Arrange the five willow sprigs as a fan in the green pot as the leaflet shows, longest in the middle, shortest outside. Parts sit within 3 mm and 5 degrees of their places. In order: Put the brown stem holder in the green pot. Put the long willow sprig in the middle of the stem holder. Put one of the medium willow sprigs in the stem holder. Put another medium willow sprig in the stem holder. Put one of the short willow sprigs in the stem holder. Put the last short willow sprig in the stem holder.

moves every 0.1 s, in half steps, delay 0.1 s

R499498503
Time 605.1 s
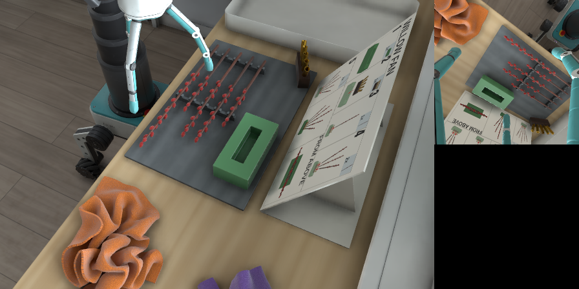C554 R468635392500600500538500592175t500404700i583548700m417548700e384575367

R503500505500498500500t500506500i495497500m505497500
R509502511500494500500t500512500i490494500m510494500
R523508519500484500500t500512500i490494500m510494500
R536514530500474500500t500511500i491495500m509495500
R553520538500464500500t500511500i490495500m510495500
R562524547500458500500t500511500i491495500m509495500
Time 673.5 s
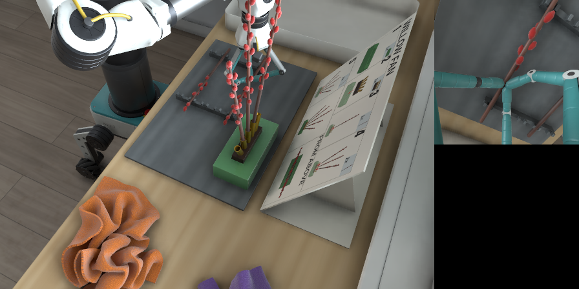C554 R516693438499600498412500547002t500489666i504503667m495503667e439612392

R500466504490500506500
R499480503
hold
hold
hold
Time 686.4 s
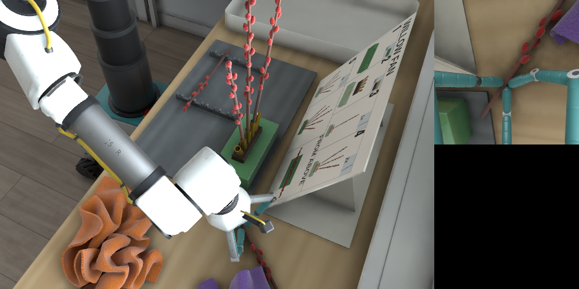C554 R508700339522597514413526458008t500487668i507505668m492505668e425589375

Rt500501499i499499499m502499499
Rt500504497i497498497m505497497
Rt500507496i494496496m508496496
Rt500508496i493495495m508496496
R498494504
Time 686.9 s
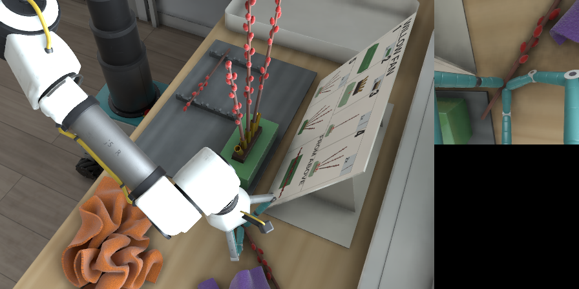C554 R508700339522597514413526458004t500488666i504504667m493504666e425589375

R498492504m506495496
R497484502499500498500
R497476502496500498500
R494462501494502497500
R493450504491502496500
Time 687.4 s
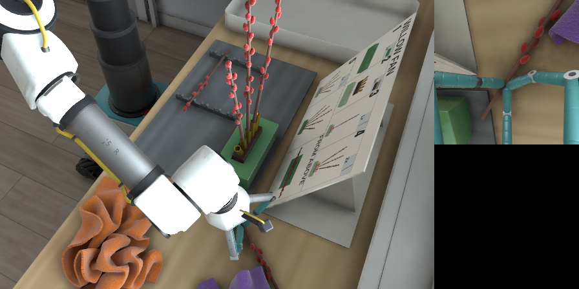C554 R508698339522597514413526458003t500489666i504504667m495504666e424588374

R490442503491504496500
R490440503490504494500
R492450502
R494462501494502497500
hold
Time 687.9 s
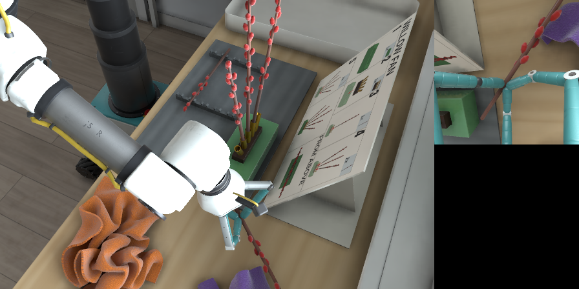C554 R507688338525596507413526458003t500489666i504504667m495504666e415579370

hold
hold
hold
R499492503498498497500
R497488499494498494500
R495480491489498486500
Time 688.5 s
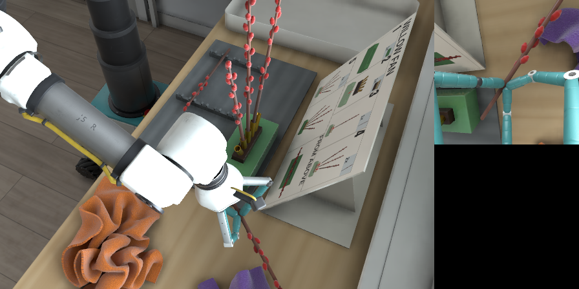C554 R506686338527596505413526458003t500489666i504504667m495504666e413578369

R494474485482498478500
R491466480477496472500
R490462478473494467500
R491458477471492466500
R491456477468492465500
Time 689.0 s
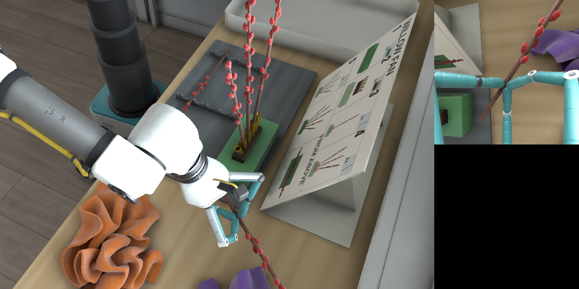C554 R506680333543590493420534451003t500489666i504504667m495504666e402575368

R492454482468492465500
R491454485466490466500
R491454489466490466500
R491456493468488470500
R494462501476492475500
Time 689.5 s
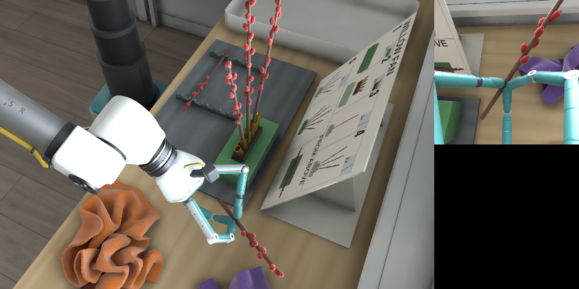C554 R506670327564574477432539438003t500489666i504504667m495504666e388571368

R495472508483494482500
R498478513488496488500
R500482516491498489500
R504484519492498491500e481516507
R502486520492498491500e477524509
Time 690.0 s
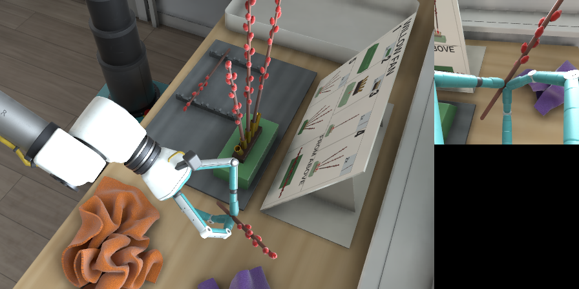C554 R506665326573563472440539431003t500489666i504504667m495504666e381570369

R500484516492498491500e474528511
R496480516489498490500e471528510
R495476519487498487500e470524513
R495472526484496481500e472520512
R497472530483496480500e477510509
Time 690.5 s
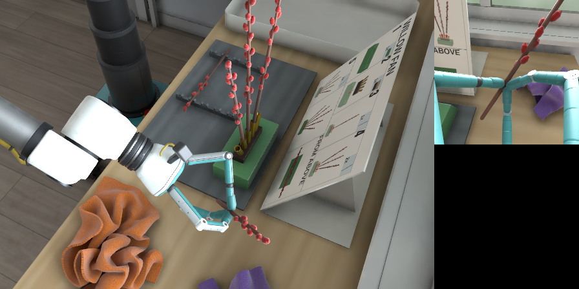C554 R505662328578555470444539427003t500489666i504504667m495504666e376574371

R494472541482494473500e482504506
R492468553482494469500e484500505
R491466563481490465500
R490470569482486462500
R490474569484480461500
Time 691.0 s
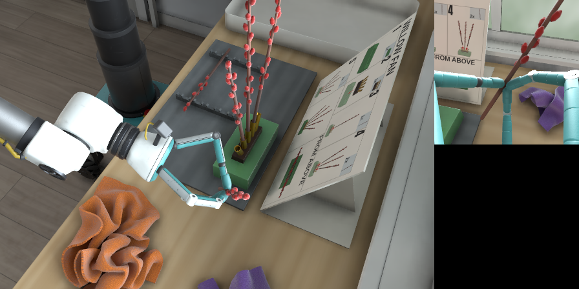C554 R504655336588534468456539419003t500489666i504504667m495504666e371575372

R489480572487476461500
R489482572487474461500
R490484573487476461500
R493486571487478461500
R498486571488480463500
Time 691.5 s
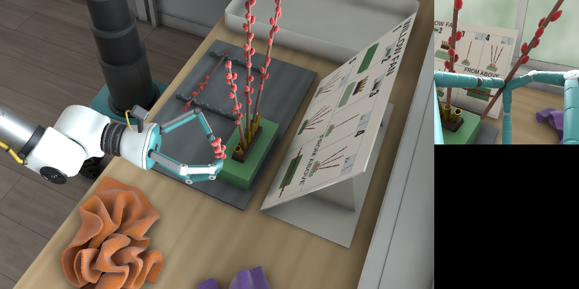C554 R503650351598506481481539410003t500489666i504504667m495504666e371579374

R505490560490484467500
R511494549492488475500
R515496533494492482500
R514498520
R511498510
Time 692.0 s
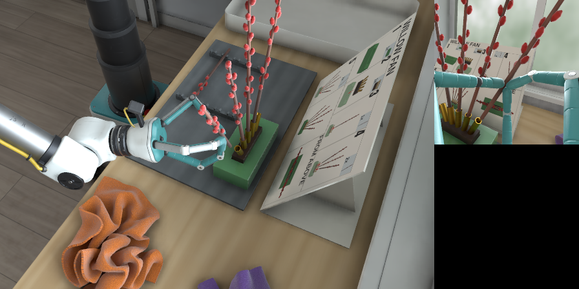C554 R505647362598485492498536407003t500489666i504504667m495504666e373592377

R505498504
hold
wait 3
R499502503
R502508503
R504512507
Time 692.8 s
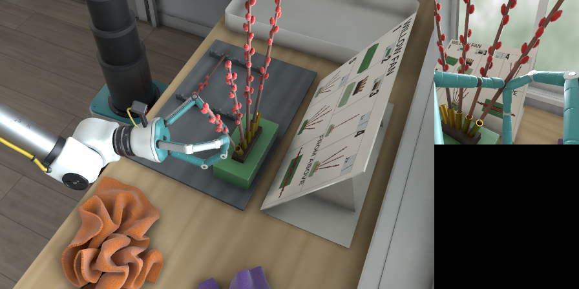C554 R506647362598485492498536407003t500489666i504504667m495504666e374593377

R507512508
R507512508
R509510507
R508510505
R509510507
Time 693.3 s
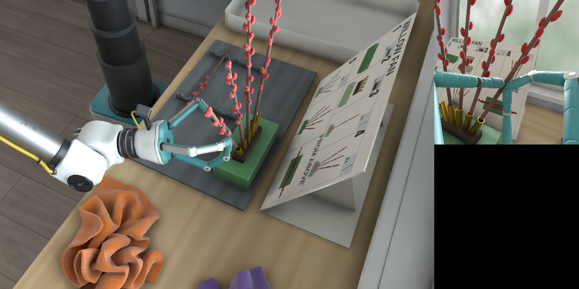C554 R507650363598484492498536407003t500489666i504504667m495504666e375596378

R504512507
R503514510
R503520512
R502524515
R502524515
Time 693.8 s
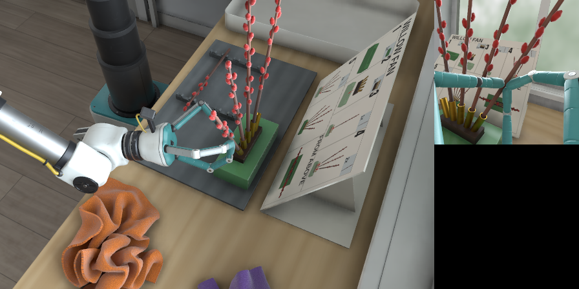C554 R509654364598485492498536407003t500489666i504504667m495504666e376599379

R503522512
R504518511
R502514508
hold
hold
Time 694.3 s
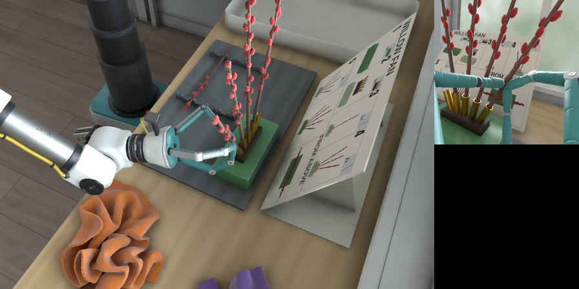C554 R509659366598485492498536407003t500489666i504504667m495504666e378604381

hold
R498498504t500505498i495496497m505496497
Rt500502499i498499499m502499499
Rt500499500i501500500m499500500
R498496504i501500500m499501500
Rt500498500i502501500m498501500
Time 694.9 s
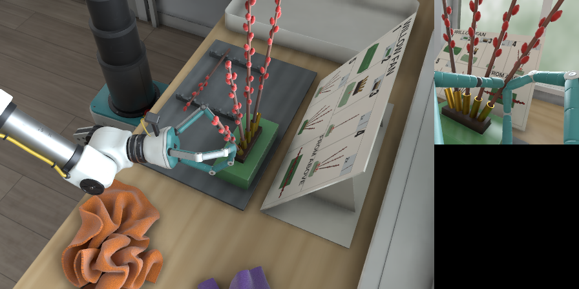C554 R509660366598485492498536407004t500489666i504504667m494505666e378604381

Rt500498500i502501500m498501500
Rt500494500i507503500m494503500
Ri508504500m493503500
Rt500498501i507503500m495502501
Rm497501501
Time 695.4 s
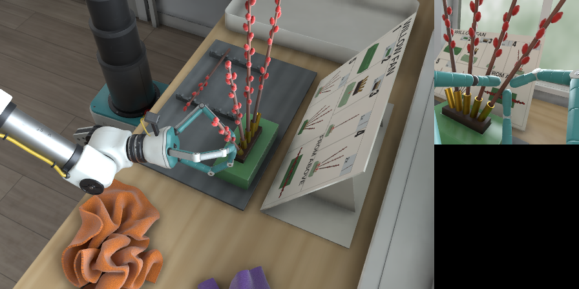C554 R509660366598485492498536407018t500482666i511508667m488508667e378604381

hold
hold
R492498502
R483498503
R471500506503504501500
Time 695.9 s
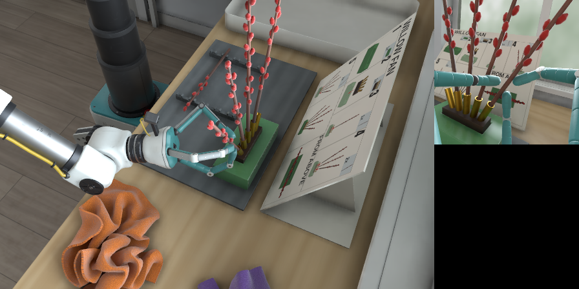C554 R509660366598485492498536407022t500483667i515509667m485509667e378604381

R464502510506506503500
R463504512515512505500
R469500514520516507500
R480498517528522509500
R490496518532526511500
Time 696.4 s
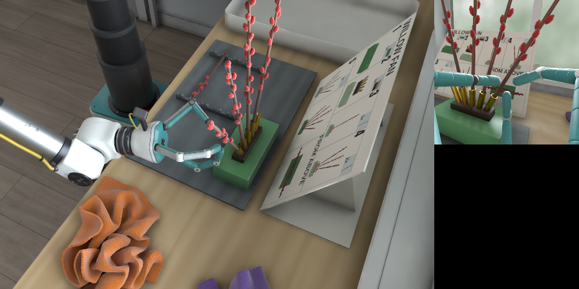C554 R502661367598489484490543410022t500483667i515509667m485509667e373601381

R495496519537528511500
R498496520538528513500
R498494520539528512500
R499494522540526513500
R499494522539526512500
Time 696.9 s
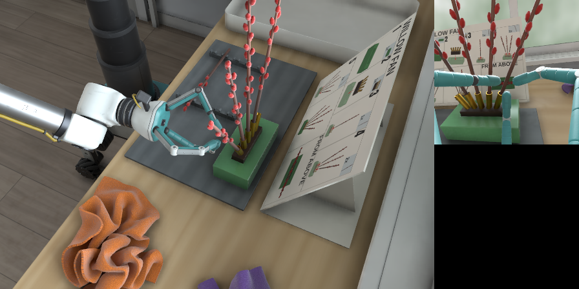C554 R501661369593505464469563429022t500483667i515509667m485509667e367600383

R499496522540526513500
R500494523540526513500
R498496524540524513500
R499496526540524513500
R499498526540522513500
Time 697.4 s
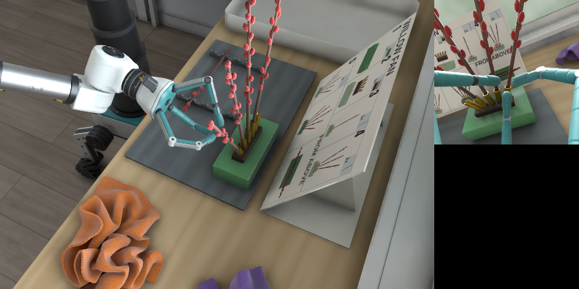C554 R500662373584526453452576457022t500483667i515509667m485509667e365601384

R499498531541522515500
R499500533541522515500
R498500536541520518500
R497504539541520518500
R498504543542518519500
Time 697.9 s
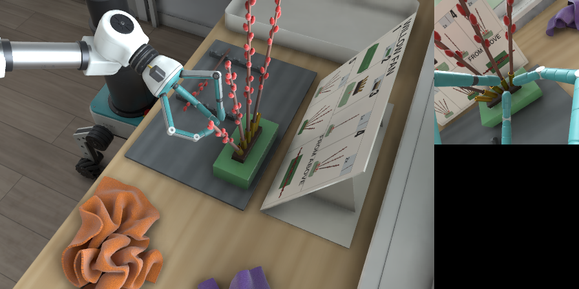C554 R499664378573549452439579488022t500483667i515509667m485509667e366602384

R499506549542516519500
R498508555542516519500
R498510559541514522500
R497514569542514524500
R497516578541512527500
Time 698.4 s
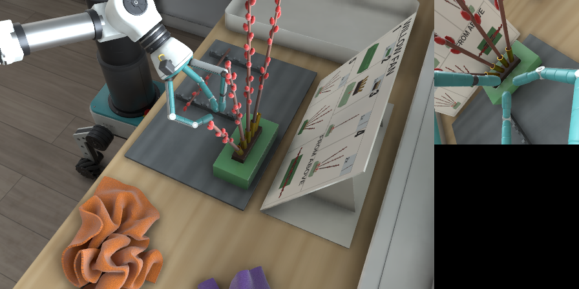C554 R498668389559571462429568519022t500483667i515509667m485509667e372605383

R496520588538510529500
R495522598536508530500
R495528610535506532500
R495530617532504535500
R497534625529502537500
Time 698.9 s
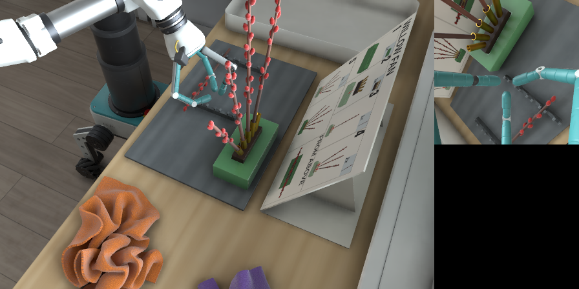C554 R496675412538591482419542541022t500483667i515509667m485509667e387616387

R497536629525502539500
R497538632522502538500e596572560
R497538632518502538500e594568568
R494536624513502534500e586560570
R495530610511502531500e580538553
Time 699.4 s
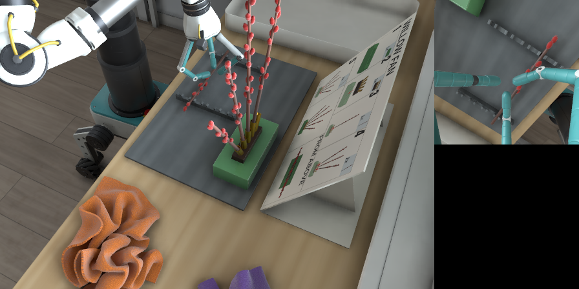C554 R494683437514599496412515546022t500483667i515509667m485509667e403628397

R496524584507502524500e562516531
R499514557505502516500e547502512
R498508532503500510500e524496502
hold
hold
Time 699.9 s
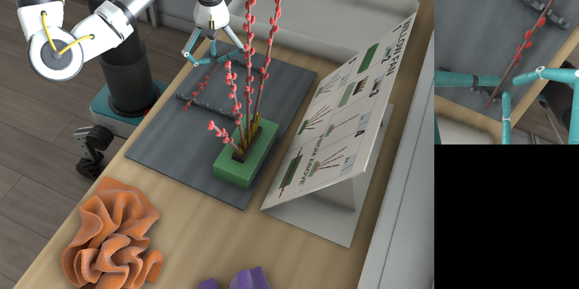C554 R492688451500600500412500547022t500483667i515509667m485509667e416633404

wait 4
R501498502
R501500502
hold
hold
hold
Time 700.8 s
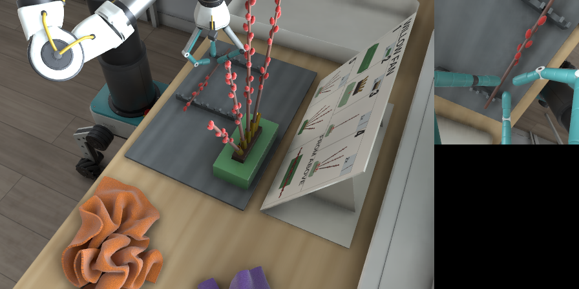C554 R492688451500600500412500547022t500483667i515509667m485509667e416633404

R498504501
R498510501
R497520499
R497528502
R497532502499502498500
R498530501
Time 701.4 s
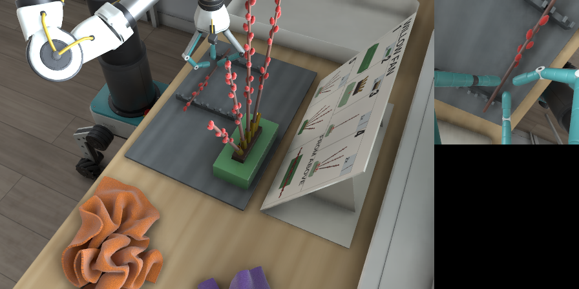C554 R492691451500600500412500547022t500483667i515509667m485509667e415633404

R498520501
R500512500
hold
hold
hold
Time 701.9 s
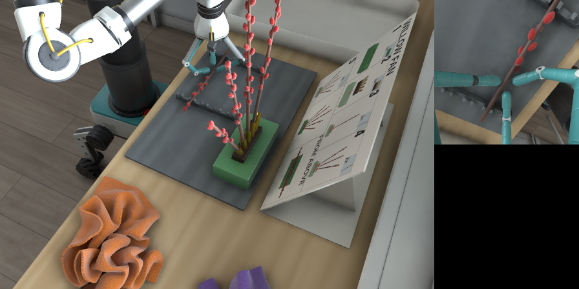C554 R492696451500600500412500548022t500483667i515509667m485509667e414634405

R500498504t500503500i498498500m502499500
Rt500505500i496497500m504498500
R499498505t500505500m504498500
Rt500505500i496498500m504497500
Rt500499500i496498500m504497500
Ri496498500m504498500
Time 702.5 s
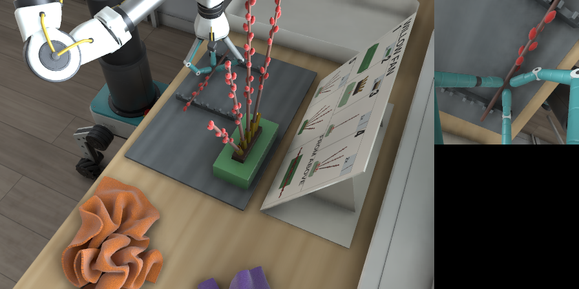C554 R492696451501600500412501548012t500488668i511506667m489506667e414634405

Rt500499499i496498500m504498500
Ri496498500m504498500
Ri496498500m504498500
Ri499499499m501499499
R501498502t500504498i496498497m504498497
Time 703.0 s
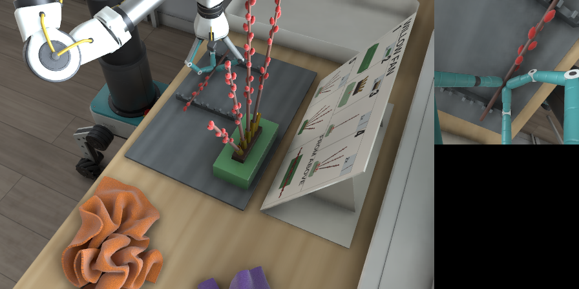C554 R492696451500600500412500548005t500486667i505503668m494503668e414634405

R501494502t500507496i493496495m507496495
R501486502498500501500t500507496i492496495m508496495
R500476504495500503500t500507497m508495495
R500464504491500505500i493495495e531490493
R501456506488500507500t500502500i496497498m504497498e546480487
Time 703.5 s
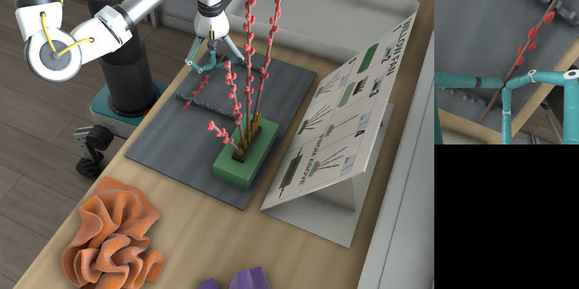C554 R492694451500600499412500548002t500489666i504503667m495503667e415634405

R500458504488500507500e547474481
R500466504490500506500e540476486
R499480503493500504500e523484489
hold
hold
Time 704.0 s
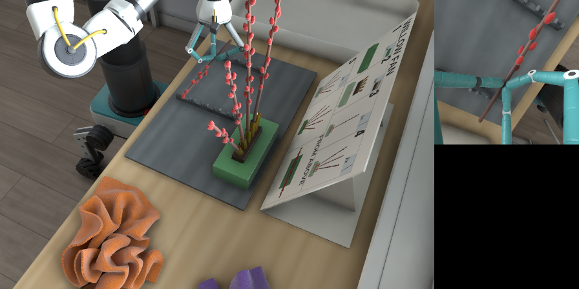C554 R492687451496600492412500548003t500488667i504503667m495503668e423630403

hold
R504496500498496501500e507490491
R511492498496490500500e517480485
R523488496493480500500e534466475
R534482491492472498500e547452470
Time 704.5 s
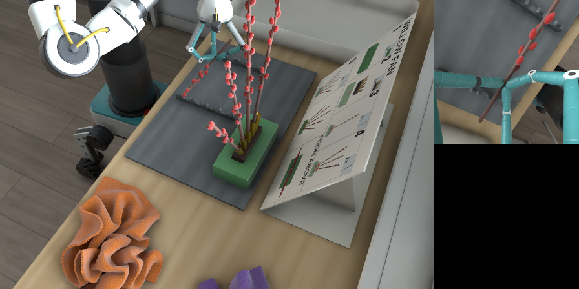C554 R493687451496599491411500546003t500488667i504503667m495503668e425629402

R547478489488464495500e559436463
R552472486485458495500e565426461
R553472483482456492500e557434471
R552470481481456491500
R549470480479458489500
